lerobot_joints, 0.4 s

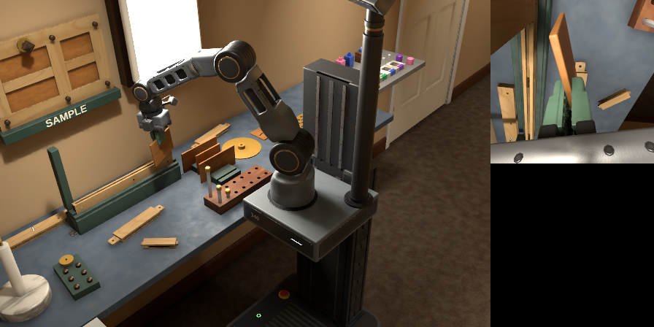R joints 67 26 92 -2 65 93, 238 -436 1057, -6 4 -100, -37 93 6, 5. Torso joints 542. Base. Camera 1063 882 1964, -56 -61 -56, -71 70 -5
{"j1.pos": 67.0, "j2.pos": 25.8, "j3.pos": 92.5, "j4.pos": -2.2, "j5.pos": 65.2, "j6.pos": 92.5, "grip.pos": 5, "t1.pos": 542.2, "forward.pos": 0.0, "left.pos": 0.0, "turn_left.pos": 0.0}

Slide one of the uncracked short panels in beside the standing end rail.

{"j1.pos": 66.6, "j2.pos": 34.6, "j3.pos": 83.2, "j4.pos": -0.2, "j5.pos": 62.7, "j6.pos": 109.3, "grip.pos": 0, "t1.pos": 542.2, "forward.pos": 0.1, "left.pos": 0.0, "turn_left.pos": 0.0}
